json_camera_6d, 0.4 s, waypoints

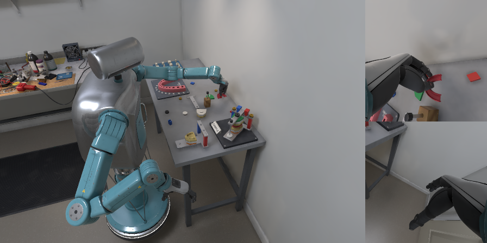R -19 316 945, -5 76 65, 100 1 7, 96, tips 15 -12 123, 21 106 124, 4 106 125. L 263 -190 1532, 4 76 65, -54 56 -62, 11, tips 14 -32 125, 24 -58 125, 7 -58 126. Base. Camera 963, -4 -76 -65
{"right": {"position": [-0.019, 0.316, 0.945], "rotation": [-0.053, -0.647, 0.761, 0.997, 0.005, 0.073], "gripper": 0.096, "thumb": [0.015, -0.012, 0.123], "index": [0.021, 0.106, 0.124], "middle": [0.004, 0.106, 0.125]}, "left": {"position": [0.263, -0.190, 1.532], "rotation": [0.838, 0.326, -0.438, -0.544, 0.560, -0.624], "gripper": 0.011, "thumb": [0.014, -0.032, 0.125], "index": [0.024, -0.058, 0.125], "middle": [0.007, -0.058, 0.126]}, "base": [0.000, 0.000, 0.000]}

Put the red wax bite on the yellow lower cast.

{"right": {"position": [-0.019, 0.316, 0.945], "rotation": [-0.052, -0.647, 0.761, 0.997, 0.005, 0.073], "gripper": 0.096, "thumb": [0.015, -0.012, 0.123], "index": [0.021, 0.106, 0.124], "middle": [0.004, 0.106, 0.125]}, "left": {"position": [0.230, -0.190, 1.474], "rotation": [0.332, 0.603, -0.725, -0.943, 0.238, -0.234], "gripper": 0.000, "thumb": [0.015, -0.040, 0.123], "index": [0.023, -0.055, 0.124], "middle": [0.006, -0.053, 0.124]}, "base": [0.000, 0.000, 0.000]}
